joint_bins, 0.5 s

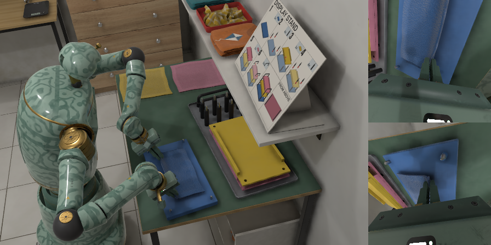R joints 121 102 -105 135 -118 71 -83, 451 -372 49, 41 22 -89, -89 -9 -44, 4. L joints 134 -21 -108 100 102 -81 62, 432 -170 50, 46 -12 -88, -89 -10 -45, 4. Torso joints 125. Base. Camera 364 -1288 1237, 12 73 -67, 97 -22 -7

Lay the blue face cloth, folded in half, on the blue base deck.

128 131 128 130 128 129 127 4 119 130 133 129 126 115 132 0 128 128 128 128
